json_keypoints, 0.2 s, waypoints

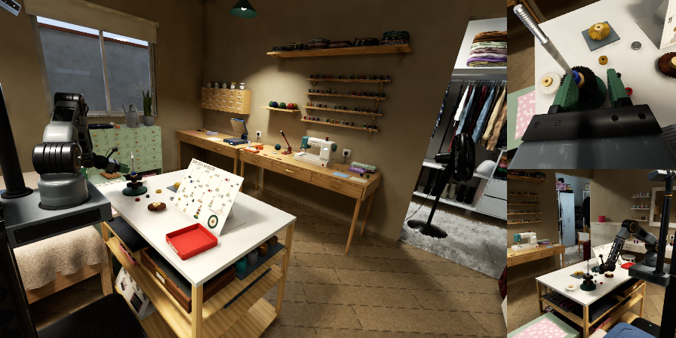R 399 358 956, 90 -17 -40, -19 -98 0, 48. Base. Camera -70 -1037 1428, 72 62 -31, 67 -74 8
{"arm": {"points": [291.4, 378.2, 1003.9, 405.7, 391.3, 955.8, 393.0, 324.2, 955.8]}, "base": [0.0, 0.0, 0.000]}

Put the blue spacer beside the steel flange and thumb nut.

{"arm": {"points": [313.6, 405.2, 1005.3, 425.7, 429.1, 956.0, 419.3, 361.1, 955.9]}}
